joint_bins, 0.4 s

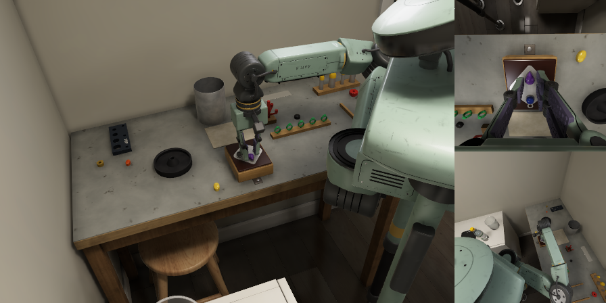R joints 93 108 -67 132 -62 94 -89, 522 -114 893, 0 0 -100, 73 68 0, 22. Torso joints 556. Base. Camera 180 634 1593, 37 -67 -65, -90 -44 -6

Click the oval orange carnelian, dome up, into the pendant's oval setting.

88 139 120 89 128 134 150 59 130 128 128 128
